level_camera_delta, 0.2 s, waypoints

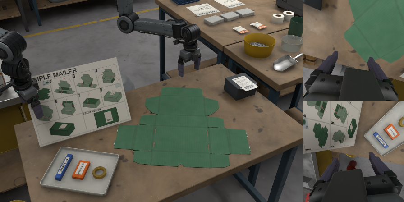R -470 758 957, -4 98 20, 69 17 -71, 94. L 170 886 1395, 0 100 0, -82 0 -57, 94. Base. Camera 1002, -1 61 79, 100 2 0

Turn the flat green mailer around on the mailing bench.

R501500500500500500500 L501500500 B502513560
